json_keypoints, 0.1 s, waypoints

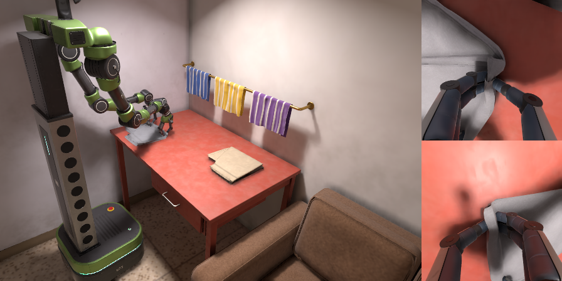R 568 2 802, -19 2 -98, -97 12 19, 7, tips 0 -10 142, 12 13 145, -12 15 145. L 582 199 800, -18 -4 -98, 96 20 -19, 5, tips 0 9 142, 12 -13 145, -12 -14 145. Base. Camera -499 -1526 1747, 62 62 -47, 72 -69 4
{"right": {"points": [590.5, -0.5, 919.5, 581.0, 0.8, 799.2, 555.0, 4.0, 804.2], "thumb": [0.0, -9.7, 141.6], "index": [11.5, 13.3, 145.1], "middle": [-11.5, 14.7, 145.1]}, "left": {"points": [604.3, 203.9, 917.9, 594.4, 201.8, 797.7, 570.0, 196.7, 802.5], "thumb": [0.0, 8.8, 141.9], "index": [11.5, -13.3, 145.1], "middle": [-11.5, -14.2, 144.9]}, "base": [0.0, 0.0, 0.000]}

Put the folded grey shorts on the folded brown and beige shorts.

{"right": {"points": [590.5, -0.2, 921.6, 577.7, 1.2, 801.8, 558.2, 3.6, 805.6], "thumb": [0.0, 4.3, 134.9], "index": [11.5, -2.6, 139.0], "middle": [-11.5, -1.6, 139.2]}, "left": {"points": [604.8, 203.9, 919.8, 592.2, 201.2, 800.1, 572.1, 197.3, 804.1], "thumb": [0.0, -5.4, 134.5], "index": [11.5, 1.3, 139.1], "middle": [-11.5, 1.1, 139.0]}, "base": [-0.3, 0.0, 0.000]}
